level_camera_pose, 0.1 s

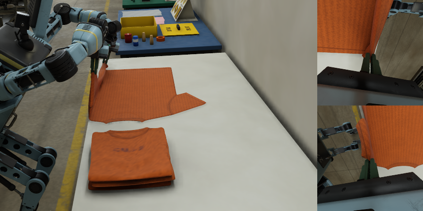R -314 599 1711, -18 98 0, 98 18 4, 3. L -334 716 2213, -32 95 -2, -95 -32 -4, 5. Base. Camera 1584, -1 41 91, 100 3 0
R422650678482598500598518504003 L416679803468595498405468496005 B500500500

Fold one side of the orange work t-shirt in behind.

R429652678481598500598519504000 L419680803464593497407464496007
